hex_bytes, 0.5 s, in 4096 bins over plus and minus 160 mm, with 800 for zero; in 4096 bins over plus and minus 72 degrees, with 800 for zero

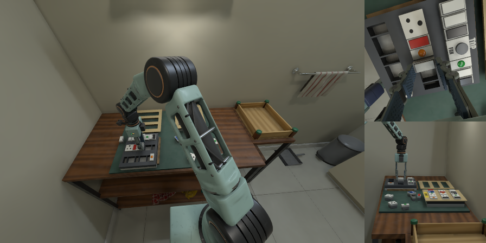R -247 614 432, 0 100 0, -8 0 100, 43. Base. Camera 709, 0 70 71, 100 0 0

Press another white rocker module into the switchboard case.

8027F59367FA802800C35800800800
